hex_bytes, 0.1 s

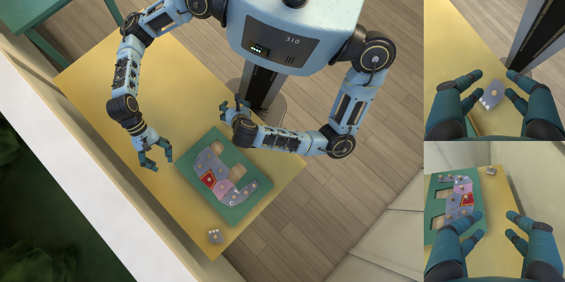R -178 829 122, 38 70 -60, -84 0 -54, 38, tips 19 -27 131, 19 27 131, -19 27 131, -19 -27 131. L 73 883 333, -8 74 66, 99 0 13, 38, tips 19 27 131, 19 -27 131, -19 -27 131, -19 27 131. Base. Camera 976, -1 97 22, 100 1 0

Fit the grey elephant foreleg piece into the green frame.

800800800800800800A948008008008008008008008008008008008007EC8008167F97F0801A9B800800800800800800800800800800800800800800800
